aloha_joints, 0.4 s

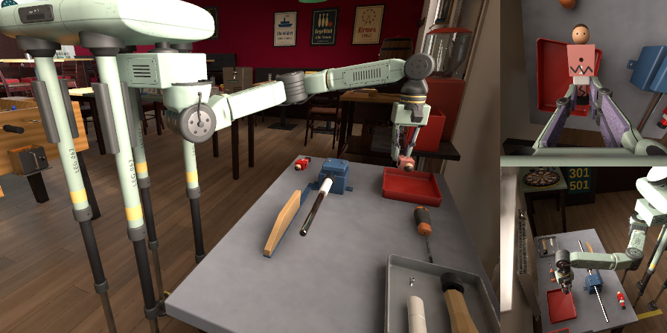R joints -61 100 83 69 82 101 71, 779 268 903, -1 -1 -100, -99 -16 1, 19. Torso joints 594. Base. Camera 700 -639 1177, -39 85 -36, 91 41 -1
[-1.068, 1.750, 1.447, 1.208, 1.434, 1.757, 1.246, 0.16, 0.594, 0.000, 0.000, 0.000]

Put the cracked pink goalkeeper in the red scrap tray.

[-0.998, 1.668, 1.516, 0.982, 1.517, 1.674, 1.576, 0.00, 0.594, 0.000, 0.000, 0.000]
